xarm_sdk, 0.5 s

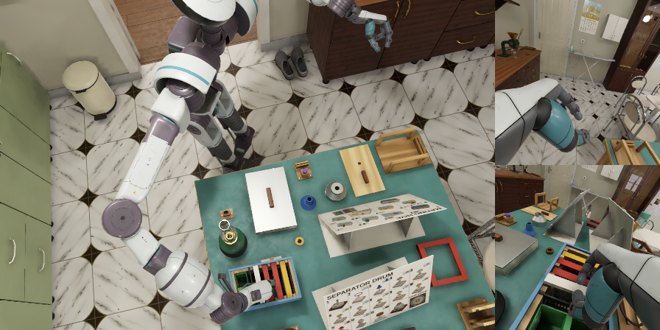R 434 -703 126, -10 22 -97, 88 48 1, 4, tips 25 40 133, 27 75 136, 9 55 79. L 621 371 340, 50 -49 -71, -71 -70 -2, 6, tips 29 -36 154, 30 -81 155, 7 -43 95. Base. Camera 538 -828 1661, -19 35 -92, 94 33 -7
right.set_servo_cartesian([433.6, -702.6, 126.4, 179.2, -13.9, 118.7])
right.set_gripper_position(31)
right.move_thumb(25.2, 40.4, 133.0)
right.move_index(27.4, 74.9, 135.7)
right.move_middle(8.6, 55.4, 78.9)
left.set_servo_cartesian([620.7, 371.4, 340.2, -178.3, -44.4, -46.5])
left.set_gripper_position(41)
left.move_thumb(29.4, -35.8, 153.6)
left.move_index(29.6, -80.8, 155.0)
left.move_middle(7.5, -43.0, 95.4)
base.move(0.0, 0.0, 0.0)

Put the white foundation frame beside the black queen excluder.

right.set_servo_cartesian([434.7, -703.5, 112.7, 179.5, -15.9, 118.6])
right.set_gripper_position(0)
right.move_thumb(26.6, 50.4, 128.2)
right.move_index(28.8, 65.0, 130.9)
right.move_middle(8.7, 55.5, 78.9)
left.move_thumb(29.8, -35.9, 153.5)
left.move_middle(7.5, -42.6, 96.1)
base.move(0.0, 0.1, 0.0)
